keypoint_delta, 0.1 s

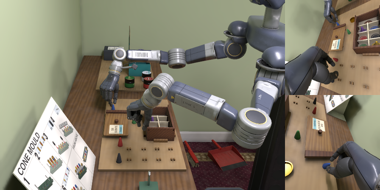R -119 693 1390, 8 100 -4, -46 0 -89, 7, tips 15 31 125, 15 62 126, 7 43 74, -10 40 66, -21 39 59. L 19 608 1035, 0 100 0, 61 0 -79, 7, tips 15 -31 124, 16 -62 125, 6 -44 74, -10 -40 66, -21 -39 60. Base. Camera 755, 2 42 91, 100 -4 0

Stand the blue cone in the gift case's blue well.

R500508500502500504498500496t500500500i500500500m499500499r500500500l500500500 L500500500497500504502500497t500500500i500500500m500500500r500500500l500500500 B500500500
